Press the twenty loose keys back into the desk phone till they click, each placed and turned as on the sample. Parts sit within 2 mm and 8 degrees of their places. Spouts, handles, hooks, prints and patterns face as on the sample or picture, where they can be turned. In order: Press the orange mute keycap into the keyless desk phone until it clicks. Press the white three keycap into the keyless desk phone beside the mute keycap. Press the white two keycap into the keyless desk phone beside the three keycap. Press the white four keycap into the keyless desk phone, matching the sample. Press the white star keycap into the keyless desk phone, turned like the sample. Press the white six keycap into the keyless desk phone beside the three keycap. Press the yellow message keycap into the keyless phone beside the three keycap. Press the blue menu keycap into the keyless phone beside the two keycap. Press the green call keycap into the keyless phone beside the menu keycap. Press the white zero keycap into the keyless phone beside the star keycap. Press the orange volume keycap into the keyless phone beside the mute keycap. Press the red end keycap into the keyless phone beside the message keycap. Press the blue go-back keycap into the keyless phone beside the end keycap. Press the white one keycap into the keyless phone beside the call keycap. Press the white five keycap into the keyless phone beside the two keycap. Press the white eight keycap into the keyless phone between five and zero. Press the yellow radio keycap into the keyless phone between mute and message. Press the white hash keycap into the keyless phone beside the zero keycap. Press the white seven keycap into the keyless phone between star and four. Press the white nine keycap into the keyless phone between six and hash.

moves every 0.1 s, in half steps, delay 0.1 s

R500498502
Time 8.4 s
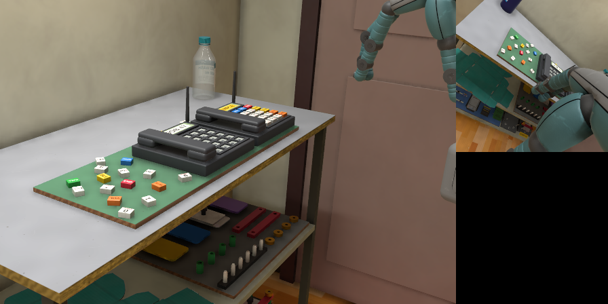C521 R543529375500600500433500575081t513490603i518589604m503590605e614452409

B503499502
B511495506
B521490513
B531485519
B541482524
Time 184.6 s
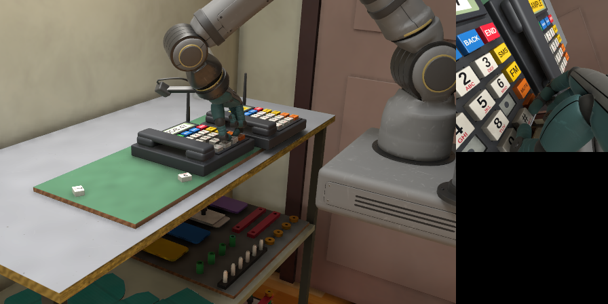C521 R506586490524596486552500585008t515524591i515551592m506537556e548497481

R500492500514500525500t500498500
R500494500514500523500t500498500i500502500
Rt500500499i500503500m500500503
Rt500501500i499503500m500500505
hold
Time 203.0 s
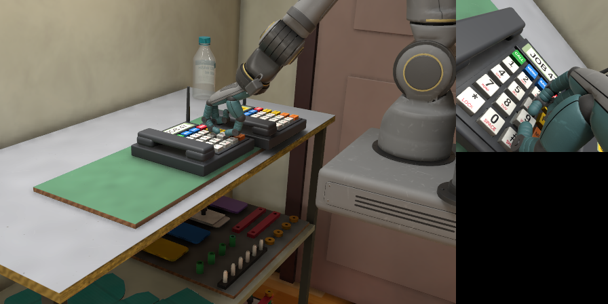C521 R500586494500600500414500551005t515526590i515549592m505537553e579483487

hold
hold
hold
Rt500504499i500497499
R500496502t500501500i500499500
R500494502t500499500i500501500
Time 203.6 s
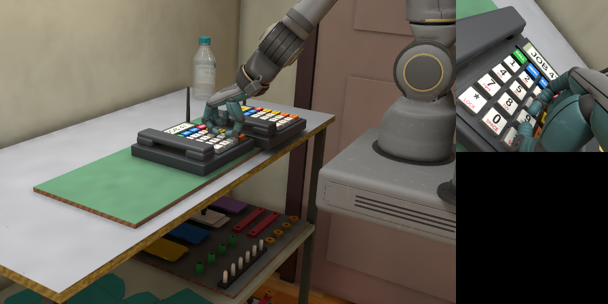C521 R500586494500600500414500552005t515526590i515549592m505537553e578483487

R502492502t500498500i500502500
hold
R502496502t500499500i500503500m500500503
Rt500501500m500500505
Rm500500505
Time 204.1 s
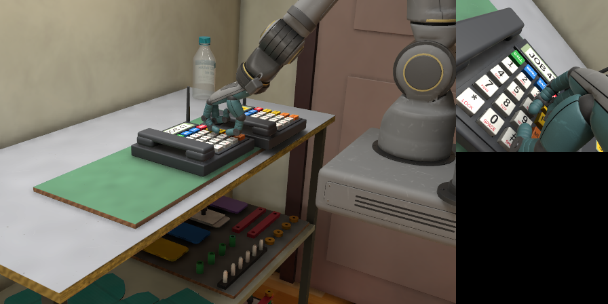C521 R500585494500600500414500551008t515524591i515552592m505537555e579483486

Rm500500505
Rt500501500m500500504
Rt500505500i500495500m500500504
R500502502
R500506502i500495500
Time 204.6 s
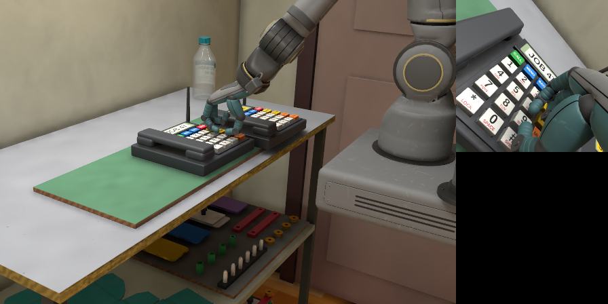C521 R500585494500600500414500552004t515527591i515551592m505537562e579483486

R500508502t500503500i501495500
R500512500i501495500
R500516500t500503500i501495500
R500520500t500503500i500497500
R502524500t500503501
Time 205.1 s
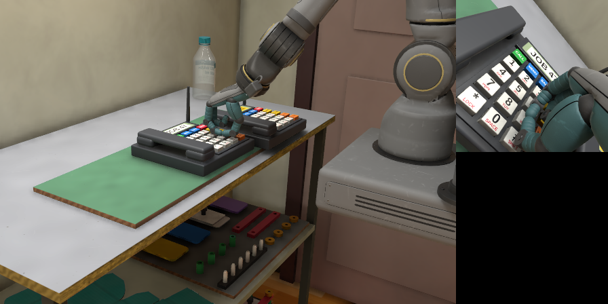C521 R500586494500600500414500552000t515532590i517542590m505537563e578483487

R502526500
hold
Rt501502502
hold
hold
R502500502t501495502i499508502
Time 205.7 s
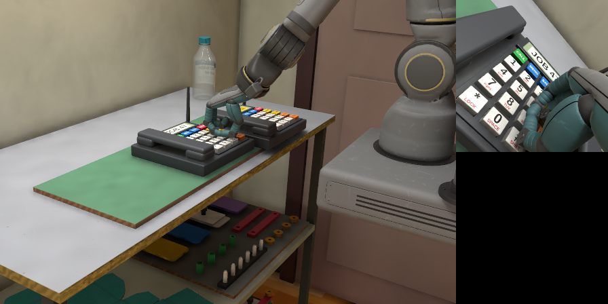C521 R500587494499600500414499552000t514534588i516542589m505537563e577483488

R502478498t501487503i498516502
R501450488t500480502i496524502
R500424470t499475502i496527500
R498410448t498482502i498518502
R500408430t498485508i499514509
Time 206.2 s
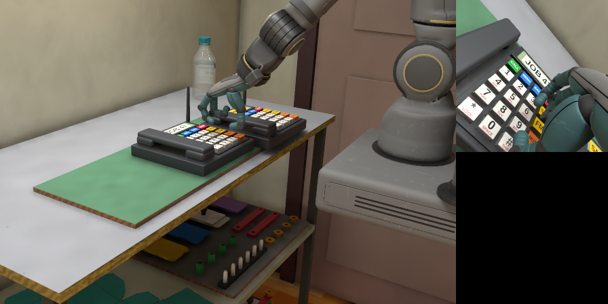C521 R500579491500600500414500552027t514513591i513568591m505537563e582482484

R499408418t499488512i500512514
R499412412t499485510i501511510
R499426412t501488505i501507504
R499442414t501493501i501505500
R499466418t500496499
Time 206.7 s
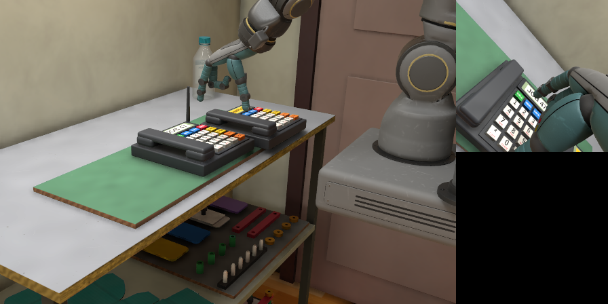C521 R500562474500600500414500552058t513492604i513587604m505537563e593482480

R498484426
R499496444
R499500464
R499502482
hold
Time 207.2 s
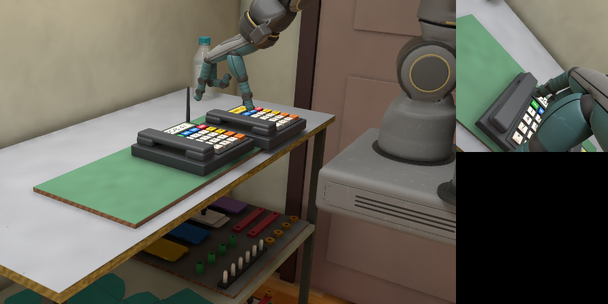C521 R500559462500600500414500552060t513489603i513587604m505537563e590482480

hold
hold
hold
hold
hold
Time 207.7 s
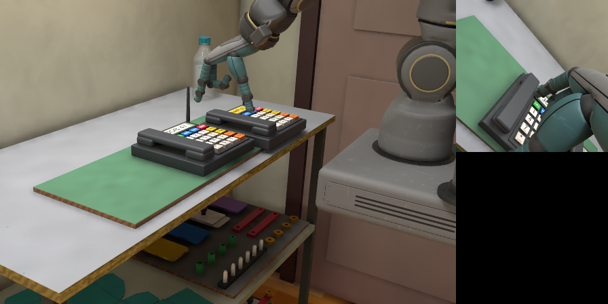C521 R500559461500600500414500552061t513489603i513587604m505537563e589482480

R500500504
hold
hold
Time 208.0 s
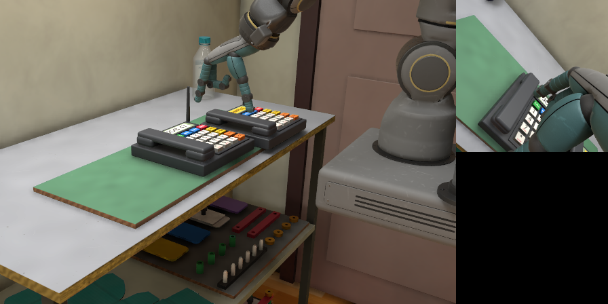C521 R500559461500600500414500552061t513489603i513587604m505537563e589482480

hold
hold
hold
hold
hold
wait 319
done
